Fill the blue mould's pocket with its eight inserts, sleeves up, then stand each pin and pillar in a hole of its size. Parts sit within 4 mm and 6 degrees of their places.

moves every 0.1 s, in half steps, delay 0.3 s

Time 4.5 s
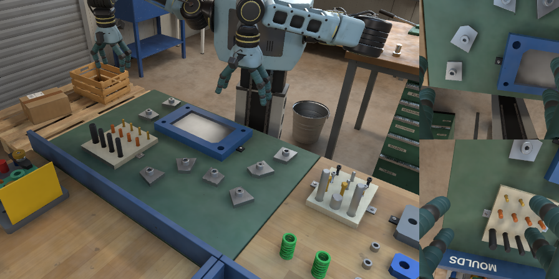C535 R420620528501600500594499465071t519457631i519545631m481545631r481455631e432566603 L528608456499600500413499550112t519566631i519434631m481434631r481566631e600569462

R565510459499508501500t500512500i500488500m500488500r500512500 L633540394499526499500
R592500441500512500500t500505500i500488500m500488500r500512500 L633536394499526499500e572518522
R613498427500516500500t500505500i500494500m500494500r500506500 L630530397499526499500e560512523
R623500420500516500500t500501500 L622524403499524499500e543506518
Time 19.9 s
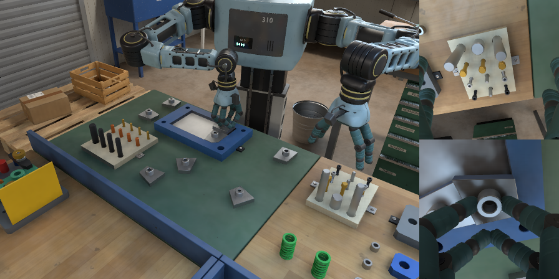C535 R518658500504600495580499560017t519484630i519517631m481507628r481496627e442601524 L580622415500600500437500578112t519566631i519434631m481434631r481566631e634579469

R499504501
R501506501
R503508500
R506508500
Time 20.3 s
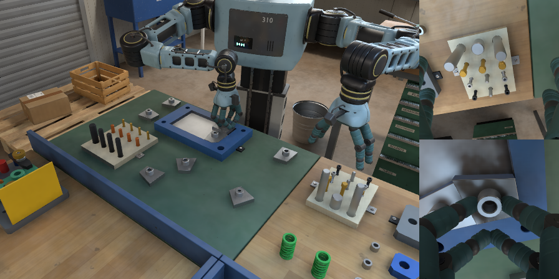C535 R518659499504600495580499560017t519484630i519517631m481507628r481496627e442601525 L580622416500600500437500578112t519566631i519434631m481434631r481566631e634579469

R507508498
R506506500
hold
R501500501499500499500
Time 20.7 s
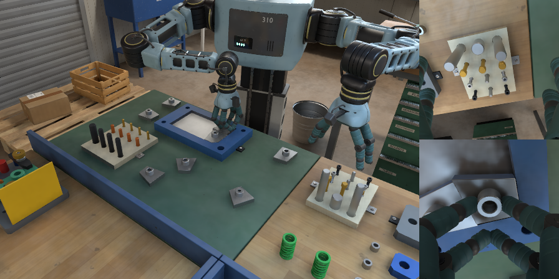C535 R518660499504600495580499560017t519484630i519517631m481507628r481496627e443602524 L580622415500600500437500578112t519566631i519434631m481434631r481566631e634579469

hold
hold
hold
R500498503t500514495m500488494
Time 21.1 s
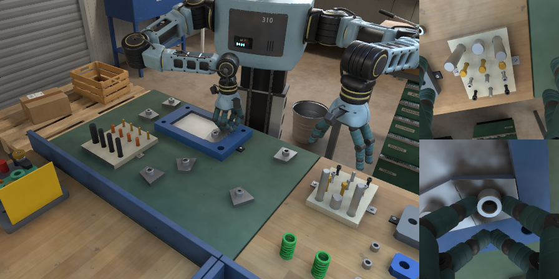C535 R519661499505600495580499560017t519484630i519517631m481507628r481496627e444603524 L580622415500600500437500578112t519566631i519434631m481434631r481566631e634579469

Rt500507498i500488496m500494497r500506497
R499494504t500499500i500501500m500501500r500499500
R499480504t500498500i500503500m500502500r500498500
R497466503t500496500i500504500m500504500r500496500
R494466500t500496500i500504500m500504500r500496500
R487478491500502500500t500498500i500502500m500507501r500490501
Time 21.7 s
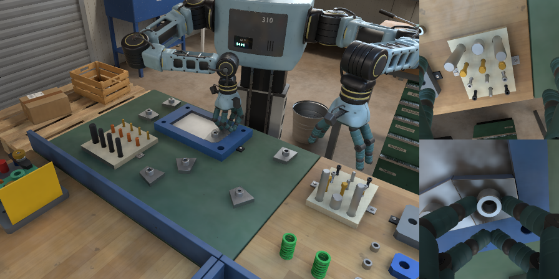C535 R519661499505600495580499560020t519482631i519518631m481508628r481495628e443603524 L580622415500600500437500578112t519566631i519434631m481434631r481566631e634579469

R463490469503508500500t500499500m500508502r500489502
R437496445503516500500m500508503r500490503
R409500422504522501500m500507502r500493502
R393500407503526503500r500495501
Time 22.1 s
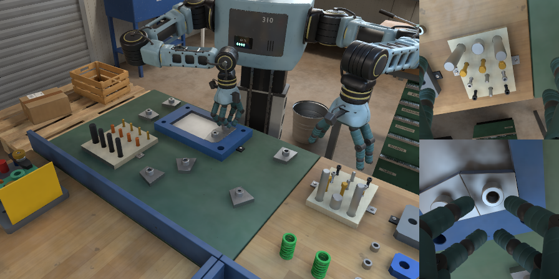C535 R518656498505600495580499560027t519479631i519522631m481513628r481488628e442600524 L580622416500600500437500578112t519566631i519434631m481434631r481566631e634579469

R384500399503528503500r500497501
R381500396502530504500
R381498396500530503500e498482496
R381498396500530503500
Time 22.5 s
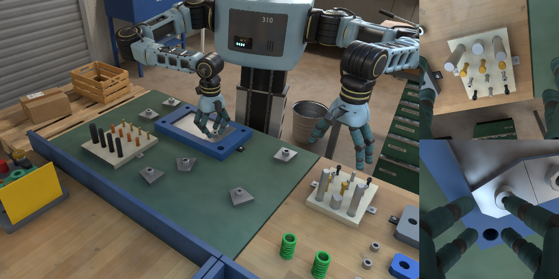C535 R502656483504600497587498548027t519479631i519522631m481521631r481480631e438599528 L580622415500600500437500578112t519566631i519434631m481434631r481566631e634579469

R381498396500530503500
R381500399502528504500
R387500404502526504500
R400504414502524504500
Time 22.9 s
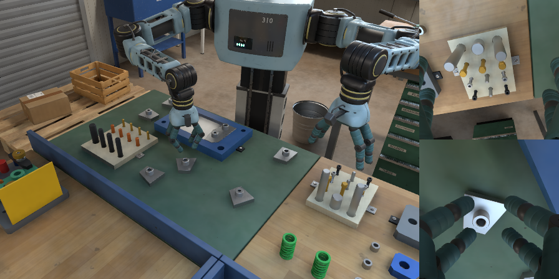C535 R482656464503600499595498532027t519479631i519522631m481521631r481478631e437596529 L580622415500600500437500578112t519566631i519434631m481434631r481566631e634579469

R428522437499520504500
R454544461
R478554483497506503500
R491548495
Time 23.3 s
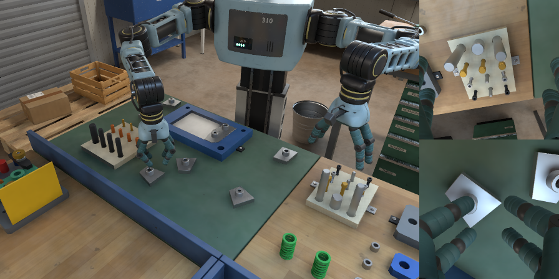C535 R463656447502600501599498516027t519479631i519522631m481521631r481478631e443595522 L580622415500600500437500578112t519566631i519434631m481434631r481566631e634579469

R499530501
hold
hold
hold
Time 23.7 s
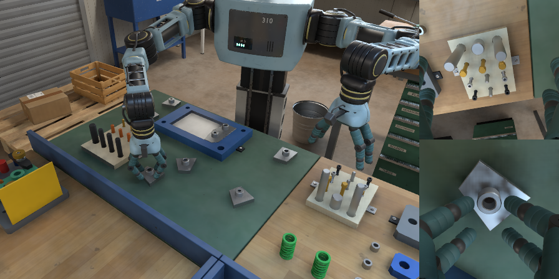C535 R458665443501600501599499512027t519479631i519522631m481521631r481478631e448599518 L580622415500600500437500578112t519566631i519434631m481434631r481566631e634579469

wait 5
R501498501t500505500i500495500m500496500r500505500 Lt500488500i500512500m500512500r500488500
hold
Ri500495500m500496500r500505500 Lt500489500i500511500m500511500r500489500
Rt500499500i500495500m500496500r500505500 Lt500489499i500510499m500510499r500490499
